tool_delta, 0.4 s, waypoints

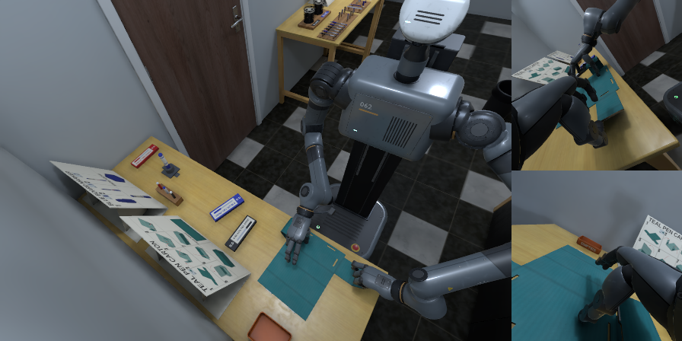R 65 983 317, -6 91 -42, -57 -37 -73, 96, tips 17 -9 122, 29 105 124, 6 107 125, -13 40 67. L 271 975 209, -21 97 13, 81 24 -54, 24, tips 17 -19 106, 27 -76 109, 6 -44 75, -13 -40 67. Base. Camera 1021, -8 81 58, 99 10 0

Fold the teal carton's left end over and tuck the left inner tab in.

R498499510497500501500t506500500i500502500m500500500r500500500 L500487495508500500498t500498501i500500500m500500500r500500500 B500500499
